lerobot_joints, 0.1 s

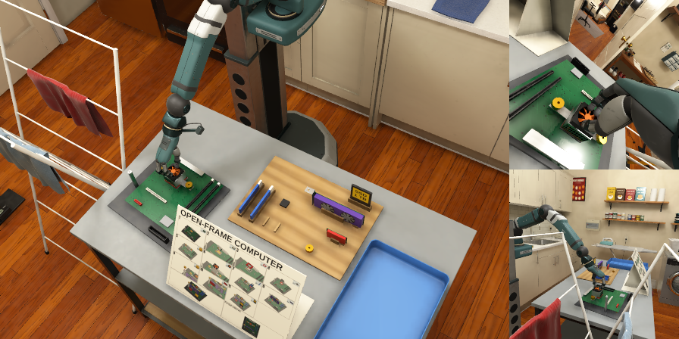R joints 93 57 78 8 3, 36 -696 91, 3 0 -100, -9 -100 -1, 21, tips 15 30 124, 21 66 125, 4 66 125. Torso joints 749. Base. Camera 946 -1330 1547, -38 43 -82, 83 55 -9
{"j1.pos": 93.3, "j2.pos": 57.4, "j3.pos": 77.5, "j4.pos": 8.3, "j5.pos": 2.6, "grip.pos": 22, "thumb_x.pos": 15.0, "thumb_y.pos": 29.7, "thumb_z.pos": 124.5, "index_x.pos": 21.0, "index_y.pos": 65.7, "index_z.pos": 125.2, "middle_x.pos": 3.9, "middle_y.pos": 65.5, "middle_z.pos": 125.2, "t1.pos": 749.1, "forward.pos": 0.0, "left.pos": 0.0, "turn_left.pos": 0.0}

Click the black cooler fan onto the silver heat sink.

{"j1.pos": 93.3, "j2.pos": 57.0, "j3.pos": 77.9, "j4.pos": 8.1, "j5.pos": 2.6, "grip.pos": 23, "thumb_x.pos": 15.4, "thumb_y.pos": 28.8, "thumb_z.pos": 124.4, "index_x.pos": 21.0, "index_y.pos": 64.7, "index_z.pos": 125.2, "middle_x.pos": 4.0, "middle_y.pos": 65.7, "middle_z.pos": 125.1, "t1.pos": 749.4, "forward.pos": -0.2, "left.pos": 0.0, "turn_left.pos": 0.0}
